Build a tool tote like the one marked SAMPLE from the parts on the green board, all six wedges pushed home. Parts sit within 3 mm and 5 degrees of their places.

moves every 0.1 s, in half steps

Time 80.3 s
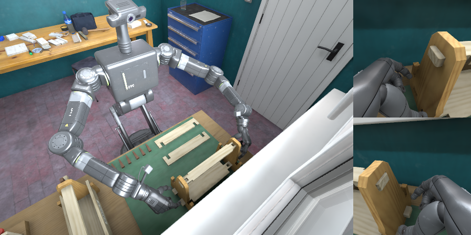C550 R499693303555573540559500419037t515511624i515582625m506544574r490541566l478539560e389652342 L577697360445573460441500581048t515496625i515410625m506457574r490460566l478461559e560658472

R508532510
R502514504
R500504503
L499498502
hold
hold
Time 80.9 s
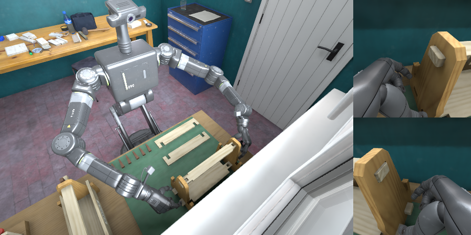C550 R500697304555573540558500419037t515511624i515582625m506544574r490541566l478539560e390654343 L577697360445573460441500581048t515496625i515410625m506457574r490460566l478461559e560658472

hold
hold
R500496503
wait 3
R504498505 L494496498t500496500i500505500
R509496509 L491494496
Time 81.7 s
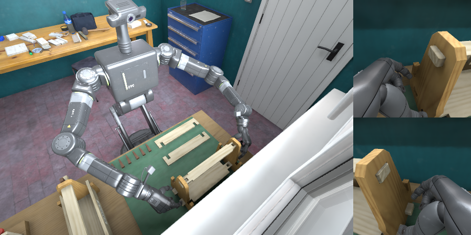C550 R500697304555573540558500419037t515511624i515582625m506544574r490541566l478539560e390654342 L577697360445573460441500581047t515496625i515411625m506457574r490460566l478461559e560658472

R512496511 L489494495t500496500i500505500
R510496510 L489496495t500496500i500504500
R508498510 L486496492t500496500
R507498507 L482496490t500501500i500501500
R505498506 L481496489t500494500i500507500m500500499r500500499l501500499
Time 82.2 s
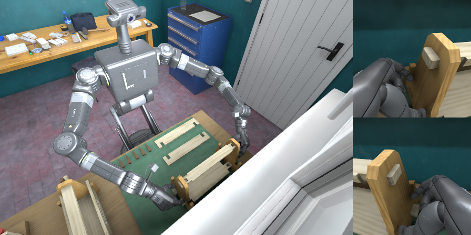C550 R503696307555573540558500419037t515511624i515582625m506544574r490541566l478539560e392654342 L574696358445573460441500581039t515490624i515417625m506457574r490460566l478461559e560658471

R505496506 L481498489t501487499i501515499m500500497r500500497l501500498
R506498509t501501500 L482498487t502479498i502521497l501500497
R509498509 L481498489t501485498i501512498m500500497r500500497
R507498507 L481498489t501496499i500500499m500500497r500500497l501500498
R509498509 L481498489t500505501i499492502m500500497r500500497l500500498
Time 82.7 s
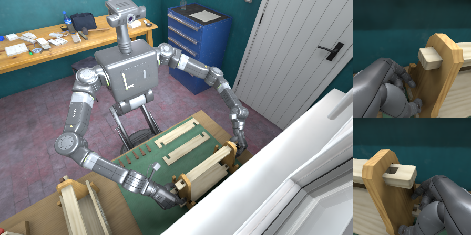C550 R505696308555573540558500419037t514511624i515582625m506544574r490541566l478539560e393654342 L569696354445573460441500581012t515472623i516435623m506457570r490460562l479461556e560658469

R508498510 L481498489t500509501i499490502m500500497r500500497l500500498
R509498511t502501500 L479498488t500509501i499491501m500500497l500500498
R509498511 L481498489t501508501i500493501m500499498r500499499l500499499
R510498510 L486498492t501506501i500495501m500499501l500499500
R504496505501500498500t502501500 Lt501504500i500496500m500500503r500499502l500500502
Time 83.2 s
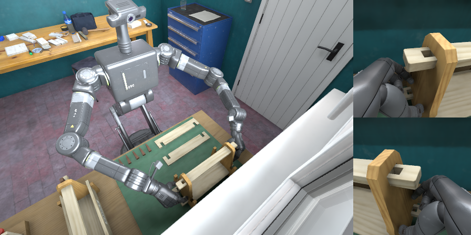C550 R507696309555573540558500419037t514511624i514582625m506544574r490541566l478539560e394654342 L566696352445573460441500581028t514483624i515424625m506456566r490459559l479460554e559658468

Ri501500501 Lt501504500
R500496507 L492498501m500500503r500500503l500501502e502494501
R496496512t503501501i502500501 L488498506i501497501l500500502
R491498520i502500500 L482498515m500500502r500500502
R485498528i502499500 L477498523m500500502
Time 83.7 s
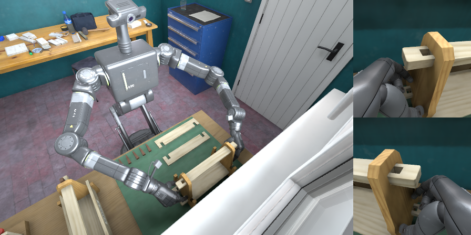C550 R506696310556573540558500419035t514513625i515584626m506544574r490541566l478539560e392654342 L565696353445573460441500581033t513485624i514419626m506456571r490459563l478460557e560657470

R483496535t501502500i501498500e475490497 L473498528t502502501r500500501l501500501
R482496536t501507499i501492500m500500498r500500498l501501498 L472498529
R481496533t501512498i501488499m500500497r500500497 L473498528m500500501r500501501
R483498532t502510499m500500497l501501497 L474498526t502502500
R487498525t502503500i501493499m500500497r500500497 L479498519
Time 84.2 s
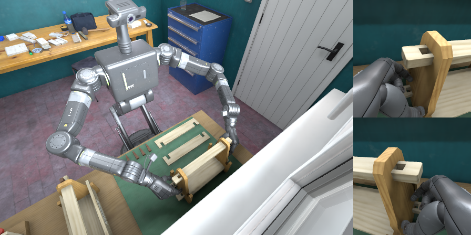C550 R501696317556573540558500419023t513522623i515575625m506544571r490541564l479540557e385652342 L560696360446573460441500581035t514486625i514417626m506456573r491460564l479460558e562656478

R492498519t502497501i501500500m500500497r500500497l500500498 L485498514i501502500
R493500510t502494501i500502501m500500497l500500498 L493498507t501497500i501507500
R492500501t502493501i500504501m500500497r500500497l500500498 L500498507t502493499i502510499m500500497r500500497l500500498
R486498492t502494500i500504500m500500499r500501499l500500499 L511498512
R480498486t501498500i500501500m500500506r500500505l500499505 L517498517t501497500i501503500m500500497l500500498
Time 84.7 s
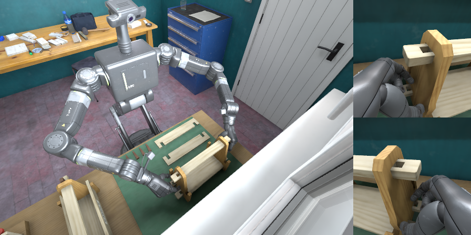C550 R498696319556573540558500419029t515516624i515577626m506544567r490541560l479540554e383652342 L560696363445573460441500581026t515482624i516425625m506456571r491460562l479460556e562656480

R482498490t500495500i500505500 L515498513t500507501i500493501m500500504r499499503l500500502
Ri500504500 Ll500500502
Rm500500502 Li499495500
Lr500500502l500500502
hold
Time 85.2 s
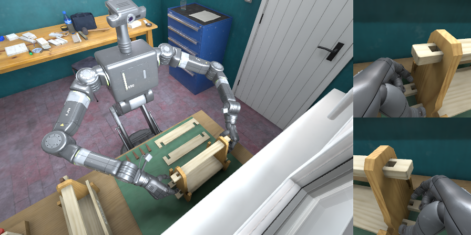C550 R496696317556573540558500419036t515512624i515582625m506544574r490541566l479539560e381652343 L562696364445573460441500581036t515488625i515418626m506456574r490459566l479460559e562656481

B494500500
Ll500501500 B480500500
B465500500
B457500500
B460500500
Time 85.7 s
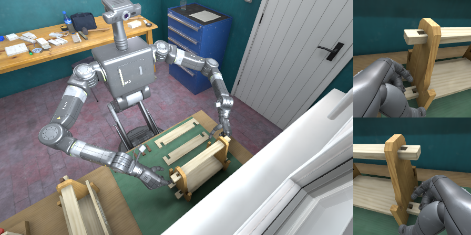C550 R487696330556573540558500419036t515512624i515582625m506544574r490541566l479539560e373652353 L553696377445573460441501581036t515489625i515418626m506456574r490459566l478461559e555656492

B472500500
hold
hold
hold
hold
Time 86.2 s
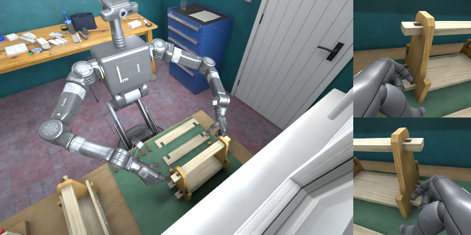C550 R486697332555573541558501419036t515512624i515582625m506544574r490541566l479539560e371652358 L552697379445573460441499581036t515489625i515418626m506456574r490459566l478461559e551656496

hold
hold
hold
hold
hold
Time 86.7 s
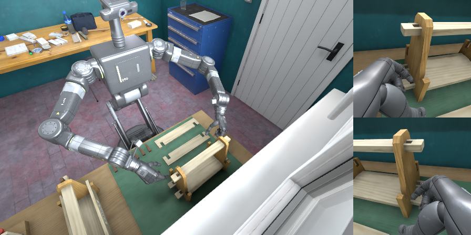C550 R485696333556573540558500419036t515512624i515582625m506544574r490541566l479539560e370652358 L551696380445573460441500581036t515489625i515418626m506456574r490459566l478461559e551656497

hold
L506484509t500499500i501501500
L513472516t500494500i501507500
L509466519499504494500t500489500i500512500
L490472515498512486500t500489500i500512500
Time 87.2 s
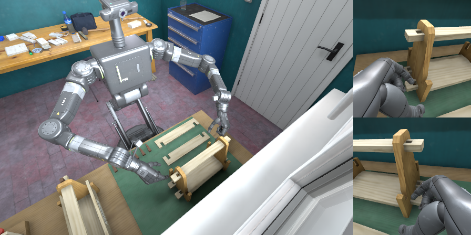C550 R485696333556573540558500419036t515512624i515582625m506544574r490541566l479539560e370652358 L553692383446574461443502582025t515481625i515427626m506456574r490459566l478461559e551654499

L448484505496522475500t500490500i500506500
L409498497494530464500t500497500i500504500
L384508492492538455500t500497500
L374510492493542451500t500497499i500506499m500500499r500500499
L369510491493542451500t500498500i500501500m500500499r500501500
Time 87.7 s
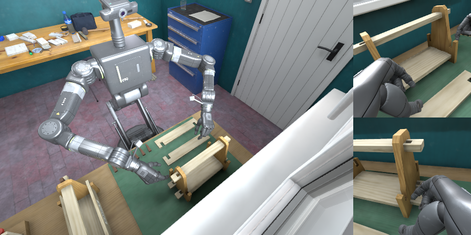C550 R485696333556573540558500419036t515512624i515582625m506544574r490541566l479539560e370652358 L528693382465589470475522594014t515474624i515434625m506456574r490460566l478461559e551654498

L368510493491542450500m500501500e493510458
L368512493492542448500m500500501
L370512494492542448500
L370514494493542451500r500499500
L371514495491544450500
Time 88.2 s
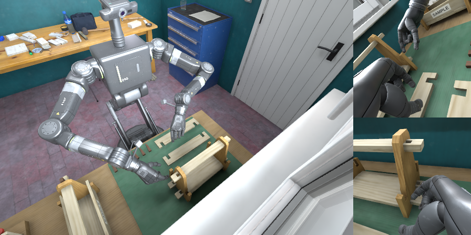C550 R485696333556573540558500419036t515512624i515582625m506544574r490541566l479539560e370652358 L495697380497595470524529593014t515474625i515433626m506457575r490460566l478461559e548659484

L370514497491544450500
L370514497491542450500e460508404
L371514495493542451500
L373514496493542451500
L379518498492540453500
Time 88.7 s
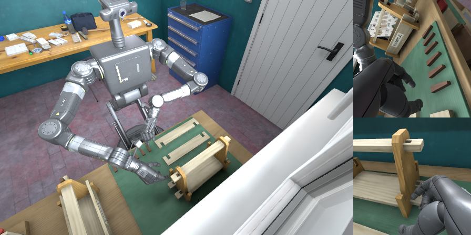C550 R485696333556573540558500419036t515512624i515582625m506544574r490541566l479539560e370652358 L463701378526587459567514573014t515474625i515433626m506457575r490460566l478461559e536661459

L388522499492536455500
L414528501494528467500
L446532501498518479500e457502460
L476530503500510490500
L493520503
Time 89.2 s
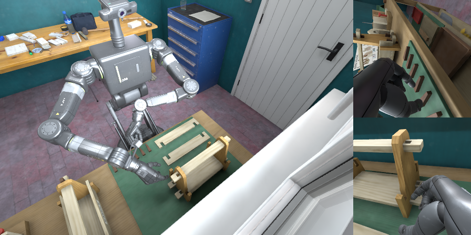C550 R485696333556573540558500419036t515512624i515582625m506544574r490541566l479539560e370652358 L447709377536579450581499558014t515474625i515433626m506457575r490460566l478461559e522662444

hold
L500502503
hold
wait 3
L505498503
hold
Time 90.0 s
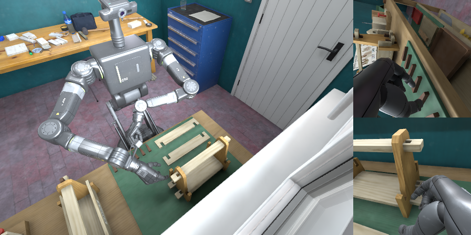C550 R485696333556573540558500419036t515512624i515582625m506544574r490541566l479539560e370652358 L447710377536579450581500558014t515474625i515433626m506457575r490460566l478461559e522663445

hold
hold
L502502501
L504506498498500499500
L506512495
L509516491
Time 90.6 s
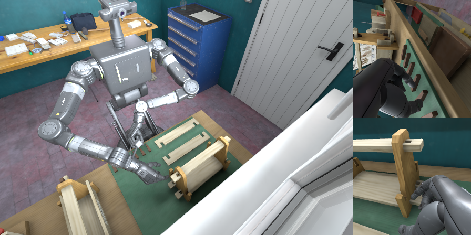C550 R485696333556573540558500419036t515512624i515582625m506544574r490541566l479539560e370652358 L448711377536579450581500558014t515474625i515433626m506457575r490460566l478461559e522664445

L510518490
L509516491
L506512495
L505506496
hold
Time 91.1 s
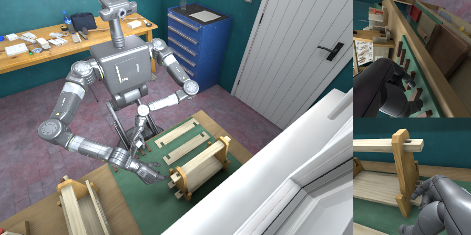C550 R485696333556573540558500419036t515512624i515582625m506544574r490541566l479539560e370652358 L450715374536579450581500558014t515474625i515433626m506457575r490460566l478461559e522666446

hold
hold
Rt500506500i500494500 Lt500494500i500506500
Ri500489500
Ri500495500 Lt500494500i500506500
Rt500504500i500495500 Lt500494500i501507500
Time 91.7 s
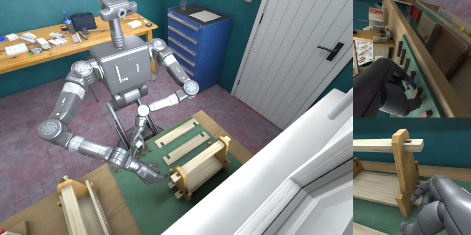C550 R485696333556573540558500419027t515517625i515574625m506544574r490541566l479539560e370652358 L450715374536579450581500558006t515468625i516438626m506456575r490460566l478461559e522666446

Rt500504500i500497500 Lt500495500i501506500
Rt500504500 Lt500494500i501507500
Rt500501500 Lt500498499i500503499
Rt500505499i500494499m500500499r500500499l500500499 Lt500494498i501507498m500500499r500500499
Rt500502500i500499500m500500501r500499500l501500500 L500500503t501490496i502511496m500500497r500500497l501499498
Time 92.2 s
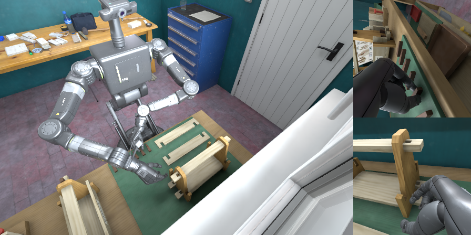C550 R485696333556573540558500419021t515521624i515570625m506543574r490541566l479539559e370652358 L450715374536579450581500558000t515465625i516443626m506456575r490459566l478461559e522666446

Ri500501500m500500501l501500500 Lt501488496i502511496l501499497
R496490499m500500501 Li501512496m500500497r500500497
R487478494 Lm500500497r500500497l501500498
R481466489503498500500 Lm500500497r500500497l501500498
R480456491507494497500 Lm500500497r500500497l500500498
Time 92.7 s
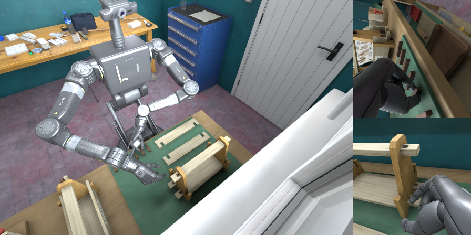C550 R483694331556573540558500419020t515522625i515571625m506543575r491540566l479539559e368651358 L450715374536579450581500558000t515464624i516444626m506456570r490460562l479460556e522666446

R483448496515484496500 L502494501
R494442508526474491500 L502486501m500500497r500499497l500500498
R505438521536464486500 L507474497496502492500
R509432529542458485500 L516462494491502481500m500500497r500499497l500499498
R512436535540460484500 L530452489486504468500e502456477
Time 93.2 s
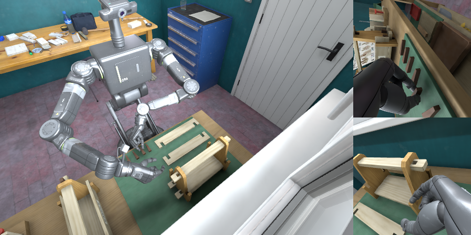C550 R481679333549557566574511434020t515522625i515571625m506543575r491540566l479539559e374652358 L451712373539576448582498558000t515464624i516444626m506456566r490459558l479460553e523663445

R514450539534466487500 L543448484480504452500t502489497m500500497r500499498l500499499e498446472
R512472538523476492500 L552450478475504441500e495446472
R511488532511488495500 L556450476473506437500
R507500522504496498500 L559452475473506434500i502511496m500499499r499499499l500499499
R504498512 L560454474473504434500
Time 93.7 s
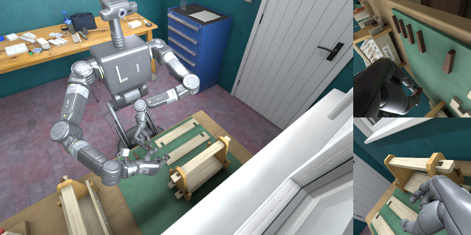C550 R484671343536537586588516456020t515522625i515571625m506543575r491540566l479539559e382654358 L466697366566534433575469558000t515464625i516444626m506456563r490458556l478459551e522650439

L561454472473504434500e496456485
R500498503 L563454473474506436500e503472495
L563454473475506438500e515504513
L559460478476504444500e521520522
L549466483479504453500e519520521
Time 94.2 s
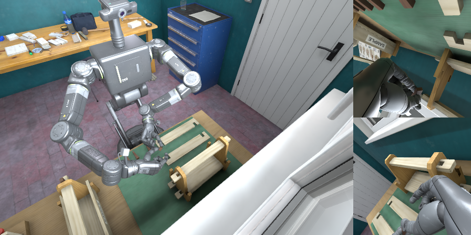C550 R484670343536537586588516456020t515522625i515571625m506543575r491540566l479539559e382654358 L482683358566479428553446565000t515464625i516444626m506455563r490457556l478458551e525646440

L532478489486504468500e513518516
L519486494493502483500
L506492499496500492500
L500498503
hold
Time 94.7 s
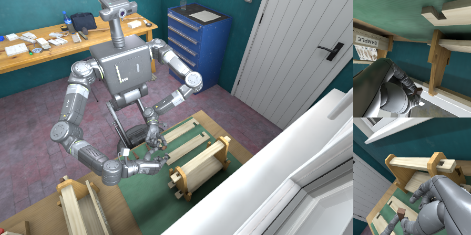C550 R484671343536537586588516456020t515522625i515571625m506543575r491540566l479539559e382655358 L486680356560463429545443568000t515464625i516444626m506455563r490457556l478458551e526648442

hold
hold
hold
R502498504
R504498505
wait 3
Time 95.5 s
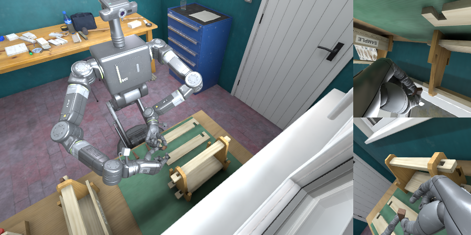C550 R484671343536537586588516456020t515522625i515571625m506543575r491540566l479539559e382655358 L486680356560463429545443568000t515464625i516444626m506455563r490457556l478458551e527648442

R502500511498498499500t500506500i500495500
R505502521498498496500
R508504527t500506500
R509506526t500505500i500495500
R506504519t500504500i500495500
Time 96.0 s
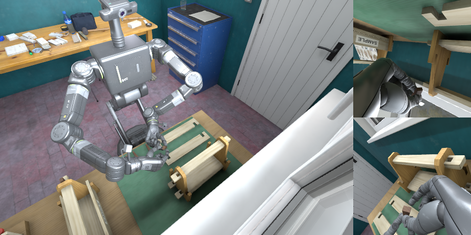C550 R486672348536537586589515456009t515530625i516565625m506543575r491540566l479539559e381656359 L486680356560463429545443568000t515464625i516444626m506455563r490457556l478458551e527648442

Rt500504500i500495500
R502498504t500505500i500495500
Rt499505500i500495500
Rt500505500i501495500
Rt500501500i500498500
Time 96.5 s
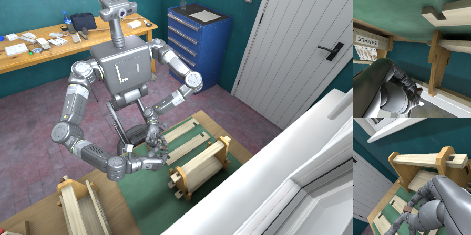C550 R486672348536537586589514456001t515535625i516559626m506543575r491540566l479539559e381657359 L486680356560463429545443568000t515464625i516444626m506455563r490457556l478458551e526648442

Rt501505498i501495498m500500499
Rt501509497i501491497m500500497r500500498l500500498
Rt501511496i502490496r500500497l500500497
Rm500500497
Rm500500497r500500497l501500497
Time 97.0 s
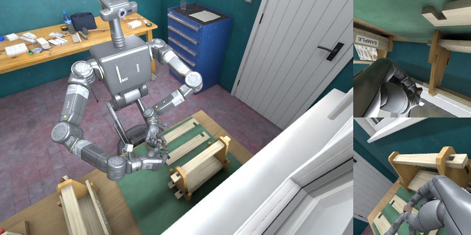C550 R486672348536537586589515456000t515536624i516558625m506544571r491540563l479539557e381657359 L486680356560463429545443568000t515464625i516444626m506455563r490457556l478458551e526648442

Ri501490497m500500497r500500497 Lt503488496
Rm500500497l500500498 Lt502491497i501508497
Rm500500497r499500497l500500498 Lt501497499i501503499
Lt500501500i500499500
Rm500500497r500501497l500501498 Lt500502500
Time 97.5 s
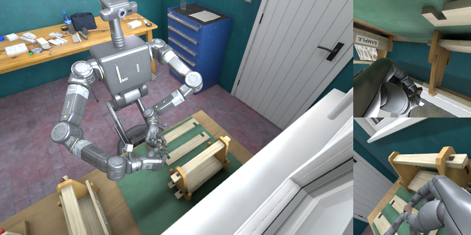C550 R486672348536537586589514456000t515536624i516558625m506544567r490539559l479539553e381657359 L486680356560463429545443568002t515465625i516443626m506455563r490457556l478458551e526648442

Lt500502500i500499500
Rm500500497 Lt500502500i500498500
Rr499501499l500501499 Lt500505500i499494500m500500502r500501501l500501501
Lt500508500i499490500r500501502
Rm500501498r499501499l500501499 Lt500506500m500501507r500500505l501502505
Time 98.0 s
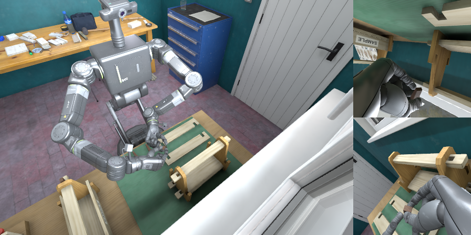C550 R486672348536537586589514456000t515536624i516558625m507544564r490541557l478541552e381657359 L486680356560463429545443568012t515472625i516435626m506455564r490458557l478459552e526648442

Lm500503506r500501504l501501503
Li499499500m500501507r500501507l501501506
Rr500502499 Lm500500505
Li500501499r500501505l501501504
Lr500500502l500500502
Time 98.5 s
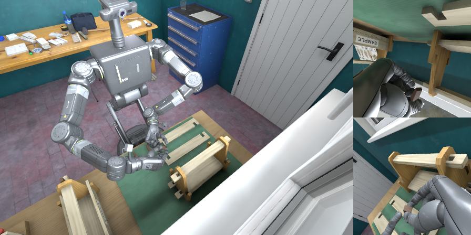C550 R486672348536537586589514456001t515536624i516558625m507545562r490543556l478541551e381657359 L486680356560463429545443568014t515474625i515433625m507457573r490460566l479461559e527648442

Lm500500501r500500501
hold
L499498504
L495502511l501500500
R499498504 L485506518502500501500
R497498505 L473512525504500508500
R491498506497500500500 L460516528507498517500
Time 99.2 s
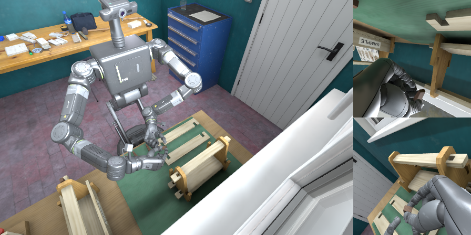C550 R486672348536537586589514456001t515536624i516558625m507545562r490543556l478541551e380657359 L484681359561464429546442568014t515474625i515433625m507457574r490459566l479461560e526650442

R472500515496502499500 L447518526513496534500
R447504526491504499500e428498505 L436520521517494549500e472532488
R418508537488508496500e390494513 L427522520522492559500e468536487
R400508545485510497500 L422526521524490566500e467542491
R397510545482512497500 L422526521526492567500e468544497
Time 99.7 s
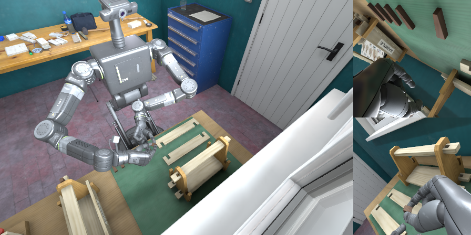C550 R470675355541543580586509451001t515536624i516558625m507545562r490543556l478541551e359656362 L467690365571508430565457562014t515474625i515433625m507457574r490459566l479461560e519659439

R410512534476514496500 L425526520526492567500e469544503
R442522506469520493500 L427526520526492567500e469546505
R474528474460526491500 L429528518526492567500e471548509
R503536443451532490500 L432530516524492566500e474550513
R522538427448534490500 L439532513522492559500
